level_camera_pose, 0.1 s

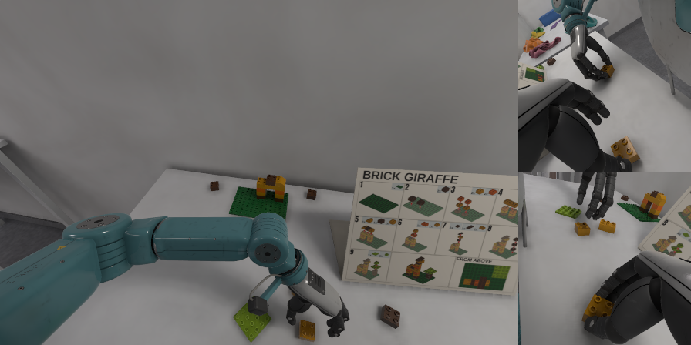R 309 554 11, -37 90 -23, -53 0 85, 25, tips 15 26 124, 20 66 125, 4 66 125. L 107 503 106, -5 97 -24, -98 0 19, 62, tips 15 -8 124, 21 -85 126, 4 -85 126. Base. Head 2 42. Camera 574, 0 67 74, 100 0 0
R577639253463590477447500585025t500500500i500500500m500500500 L527626276495597476402500519062t500500500i500500500m500500500 B500500500 E500500

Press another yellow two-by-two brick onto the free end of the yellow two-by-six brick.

R577639253463590477447500585011t503531489i500477492m500488496
